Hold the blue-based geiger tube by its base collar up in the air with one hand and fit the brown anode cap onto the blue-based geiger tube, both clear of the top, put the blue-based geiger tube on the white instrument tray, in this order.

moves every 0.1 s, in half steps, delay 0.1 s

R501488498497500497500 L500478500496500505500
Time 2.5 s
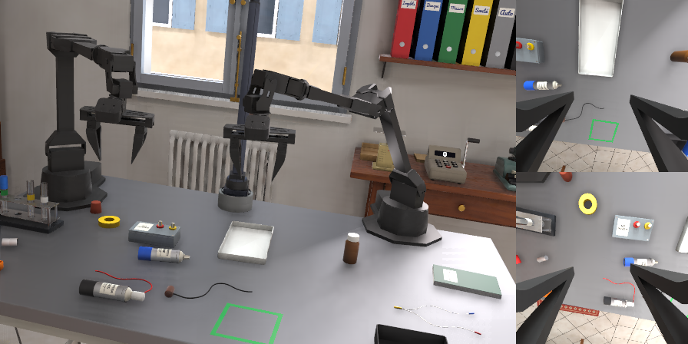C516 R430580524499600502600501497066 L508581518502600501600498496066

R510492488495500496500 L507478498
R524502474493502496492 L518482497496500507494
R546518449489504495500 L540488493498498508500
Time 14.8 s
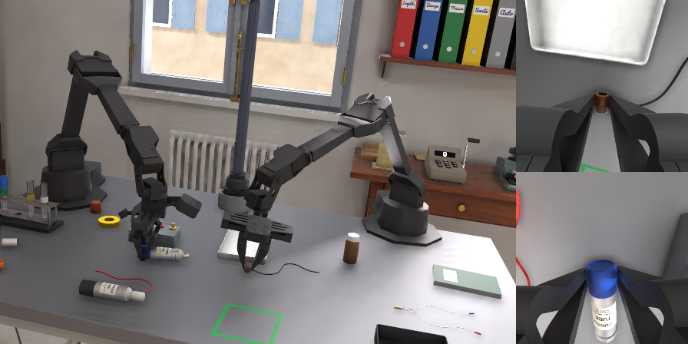C516 R451626510502600502510498599027 L507625504488599499599512503015

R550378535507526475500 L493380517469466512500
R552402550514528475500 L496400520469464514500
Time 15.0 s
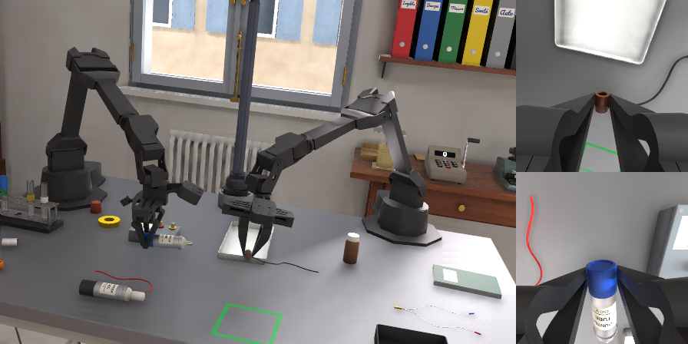C516 R453618512506600504516495599027 L507616505487599491598514511015

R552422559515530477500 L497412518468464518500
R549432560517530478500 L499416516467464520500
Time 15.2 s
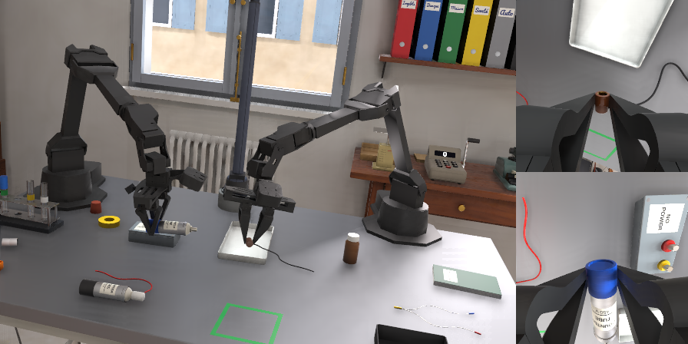C516 R456613516511599508524489597027 L507612507486598483596517521015

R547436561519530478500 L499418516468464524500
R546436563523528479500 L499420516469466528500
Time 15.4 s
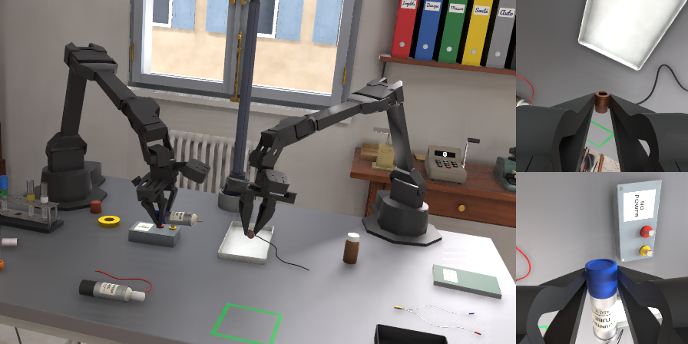C516 R460610521517598512531483593026 L507608508485595474593522530015

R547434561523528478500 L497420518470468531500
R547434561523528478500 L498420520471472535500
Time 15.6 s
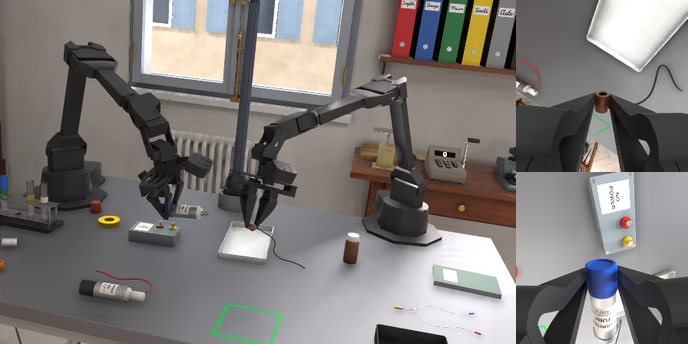C516 R463607526522596518538475589026 L507604509483592466588530537015

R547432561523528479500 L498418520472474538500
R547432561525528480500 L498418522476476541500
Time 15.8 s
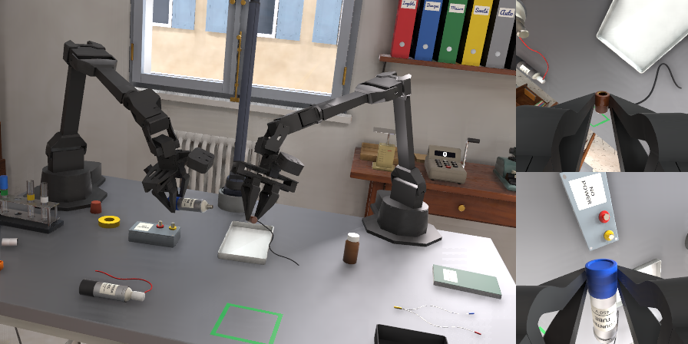C516 R466604530528593522544467584026 L507601511479588458581539543015

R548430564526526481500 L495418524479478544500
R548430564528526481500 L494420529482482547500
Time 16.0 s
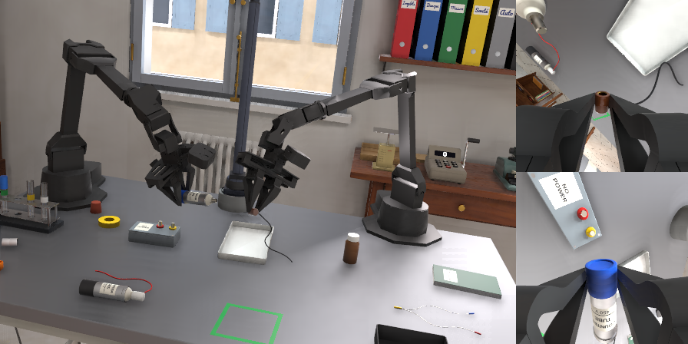C516 R469601534533591527549459577026 L507597512474584452573549546015

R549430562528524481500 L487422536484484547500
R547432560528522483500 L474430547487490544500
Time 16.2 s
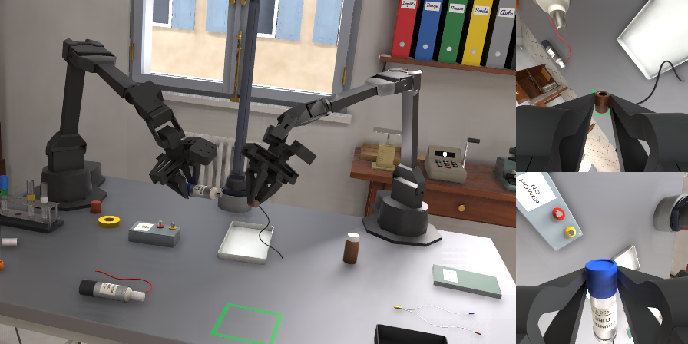C516 R473598539538587532553451569026 L507593514468578447564559549015

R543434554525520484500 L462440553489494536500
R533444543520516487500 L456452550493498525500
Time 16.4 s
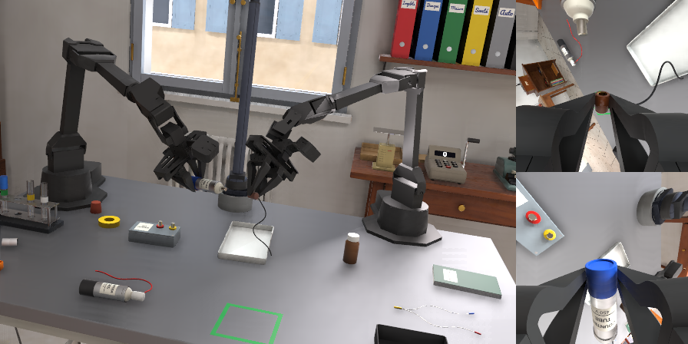C516 R476595543543583536556444562026 L506590517462573443555567550015

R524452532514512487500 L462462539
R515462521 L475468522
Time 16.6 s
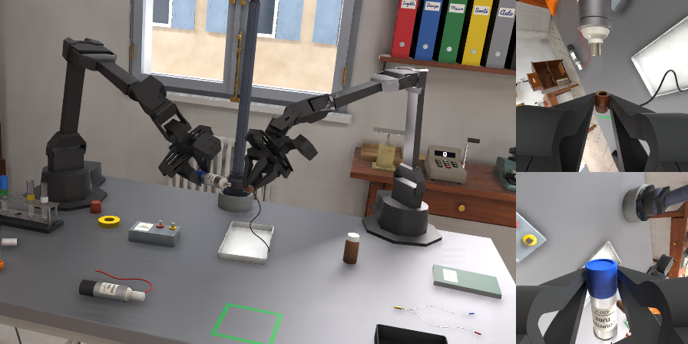C516 R479592546546580539557440555026 L502588522459571443551570550015

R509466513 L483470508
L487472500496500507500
